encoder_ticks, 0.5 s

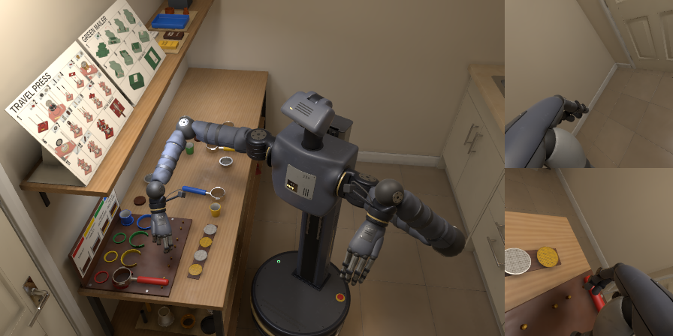R joints 86 79 -103 99 111 -41 -56, 506 -378 115, 15 -8 -99, 51 86 0, 62, tips 15 8 124, 23 85 125, 6 85 125, -10 41 66, -22 39 60. L joints 112 73 -60 112 92 -106 39, 420 350 485, 0 0 -100, -100 0 0, 96, tips 15 12 123, 21 -106 124, 4 -106 125, -13 -107 122, -28 -104 102. Torso joints 691. Base. Camera 1136 538 1440, -60 -45 -66, -59 80 -1
3025,2946,875,3175,3310,1587,1411,62,15,8,124,23,85,125,6,85,125,-10,41,66,-22,39,60,3319,2877,1369,3325,3093,839,2487,96,15,12,123,21,-106,124,4,-106,125,-13,-107,122,-28,-104,102,691,0,0,2048

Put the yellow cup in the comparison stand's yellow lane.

2961,3176,891,3369,3428,1512,956,62,15,8,124,23,85,125,6,85,125,-10,41,66,-21,39,60,3319,2877,1369,3325,3093,840,2486,96,15,12,123,21,-106,124,4,-106,125,-13,-107,122,-28,-104,102,691,0,0,2048
